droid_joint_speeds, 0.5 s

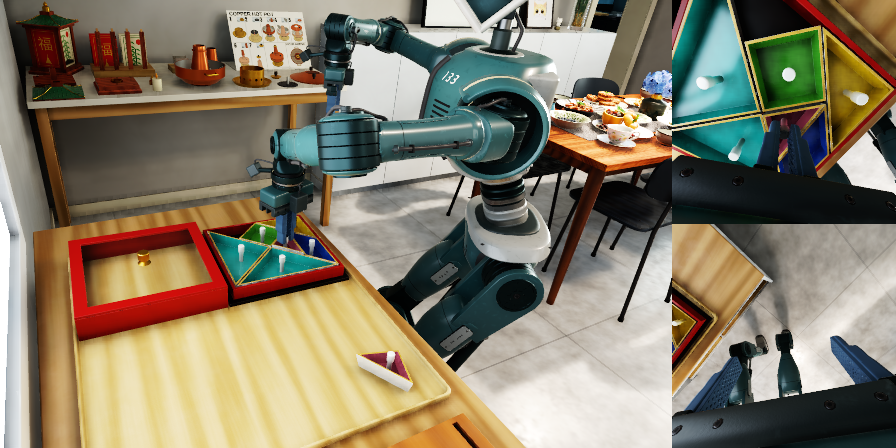R joints 101 51 -85 121 -77 98 -109, 373 -185 236, 0 0 -100, 0 -100 0, 110. L joints 96 42 -114 109 -93 69 31, 421 173 61, 0 0 -100, -58 -81 0, 11. Torso joints 363. Base. Camera 255 1090 617, 6 -87 -49, -99 -11 8

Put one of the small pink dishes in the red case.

[0.00, 0.00, 0.00, 0.00, 0.00, 0.00, 0.00, 0.00, -0.02, -0.01, -0.01, -0.01, -0.01, -0.01, 0.00, 0.76, 0.000, 0.000, 0.000, 0.000]
